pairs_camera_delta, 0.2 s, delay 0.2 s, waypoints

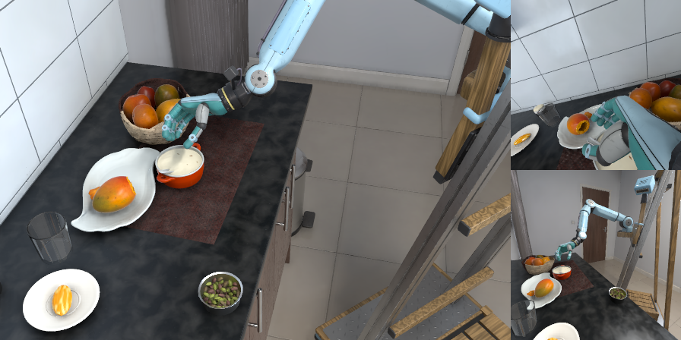R -182 -75 1287, -46 88 -12, -86 -40 33, 41, tips 15 18 125, 21 74 126, 4 74 126, -13 74 121, -28 74 110. Camera 953, -1 -74 -67

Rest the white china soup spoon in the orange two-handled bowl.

position x=+16 y=-20 z=-7 rotation rx=+9.0 ry=+4.3 rz=-6.3 thumb thumb_x=+0 thumb_y=+1 thumb_z=+0 index index_x=+0 index_y=+0 index_z=+0 ring ring_x=+0 ring_y=+0 ring_z=+0 little little_x=+0 little_y=+3 little_z=-1
